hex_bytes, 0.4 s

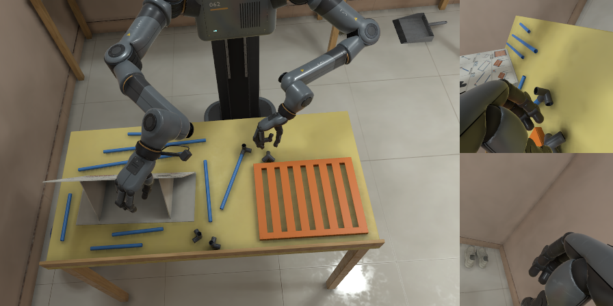R -299 920 401, -18 96 -20, -59 -27 -76, 29, tips 17 24 123, 26 70 125, 6 69 124, -13 40 67. L 66 1210 740, 0 88 -47, 100 0 -1, 32, tips 17 -23 123, 26 -71 124, 6 -71 124, -13 -40 66. Base. Camera 2051, -5 86 50, 100 6 0

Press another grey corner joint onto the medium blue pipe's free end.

800800800800800800B3380080080080080080080080080080080080082880190080D800819AB2800800800800800800800800800800800800800800800
